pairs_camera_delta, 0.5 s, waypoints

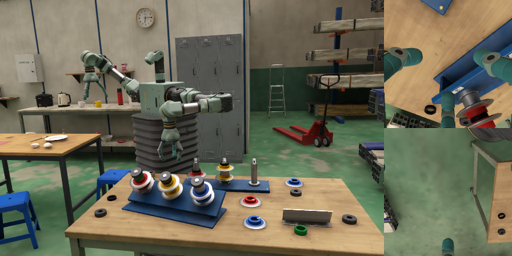R -631 -203 1915, 5 98 22, 69 13 -71, 142, tips 0 -82 147, 71 41 147, -71 41 147. L -99 145 1497, 5 97 22, 78 10 -61, 66, tips 0 41 147, 35 -20 146, -35 -20 146. Base. Camera 647, -5 -98 -21

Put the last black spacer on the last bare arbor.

R: position x=-1 y=+0 z=+0 | L: position x=-206 y=+42 z=-25 rotation rx=-0.2 ry=+0.0 rz=+0.2 grip=-1 thumb thumb_x=+0 thumb_y=+0 thumb_z=+0 index index_x=+0 index_y=+0 index_z=+0 middle middle_x=+0 middle_y=+0 middle_z=+0 | base forward=+0 left=+0 turn_left=+0.0
